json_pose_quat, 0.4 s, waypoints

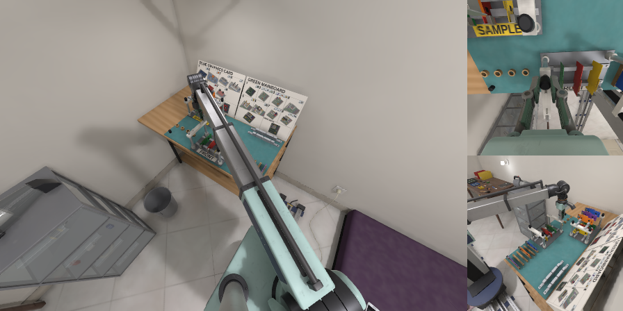R 524 775 174, 0 0 -100, 0 -100 0, 19. Base. Camera 15 210 826, 47 32 -82, 56 -83 0
{"arm": {"position": [0.524, 0.775, 0.174], "rotation": [0.000, 1.000, 0.001, -0.001], "gripper": 0.019}, "base": [0.000, 0.000, 0.000]}

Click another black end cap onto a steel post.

{"arm": {"position": [0.524, 0.775, 0.163], "rotation": [0.001, 1.000, 0.001, 0.002], "gripper": 0.009}, "base": [-0.001, 0.000, 0.000]}
